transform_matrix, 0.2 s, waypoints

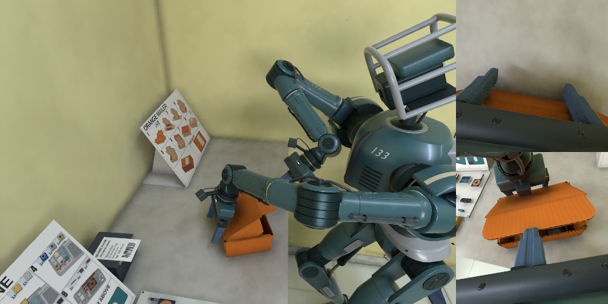R 372 -21 162, 76 9 -64, 11 -99 -1, 0. L 573 7 43, 35 3 -94, 10 -99 0, 100. Base. Camera 559 673 742, -5 -85 -53, -100 7 -2
right matrix: 0.638 0.109 0.763 0.372 0.064 -0.994 0.088 -0.021 0.768 -0.008 -0.641 0.162; gripper: 0.000
left matrix: 0.930 0.100 0.353 0.573 0.095 -0.995 0.032 0.007 0.354 0.003 -0.935 0.043; gripper: 0.100
base: 0.000 0.000 0.000

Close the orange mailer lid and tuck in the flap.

right matrix: 0.656 0.108 0.747 0.372 0.065 -0.994 0.087 -0.021 0.752 -0.009 -0.659 0.148
left matrix: 0.931 0.098 0.353 0.572 0.093 -0.995 0.032 0.007 0.354 0.003 -0.935 0.042
